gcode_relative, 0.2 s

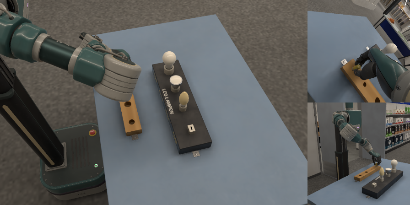R 365 7 61, 0 0 -100, 92 40 0, 12, tips 15 34 125, 24 60 126, 6 60 125, -10 40 66, -22 39 60. Base. Camera 347 -770 874, 12 58 -81, 97 -23 -2

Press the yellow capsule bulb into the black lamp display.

G91 G1 X0.0 Y0.0 Z0.0 A0.0 B0.0 C0.0 S0.0
M100 (thumb) 0.0 -0.7 0.2
M100 (index) 0.1 -1.1 -0.3
M100 (middle) 0.0 -2.7 0.1
